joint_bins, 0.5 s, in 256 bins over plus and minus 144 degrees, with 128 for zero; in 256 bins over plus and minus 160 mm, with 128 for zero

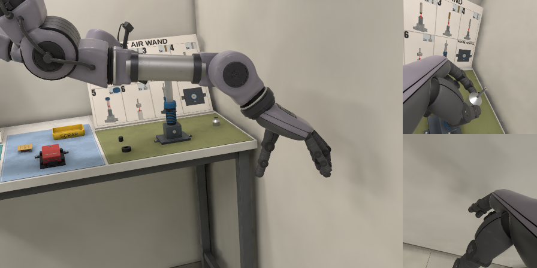R joints 21 -12 61 -16 -46 8, 601 -163 113, 0 0 -100, 100 0 0, 96, tips 15 -12 123, 26 105 124, 5 106 125, -16 106 122, -40 102 103. L joints -33 16 106 -46 -43 160, 360 425 201, 85 -6 -52, 6 -98 21, 8, tips 16 -31 124, 22 -64 125, 5 -45 63, -12 -43 56, -28 -40 51. Torso joints 654. Base. Camera 412 -1050 477, 3 95 -30, 100 -5 -7

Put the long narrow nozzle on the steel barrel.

128 128 128 128 128 128 255 128 128 128 128 128 128 128 128 128 128 128 128 128 128 128 128 128 127 127 129 129 0 128 128 128 128 128 128 128 128 128 128 128 128 128 128 128 128 128 128 128
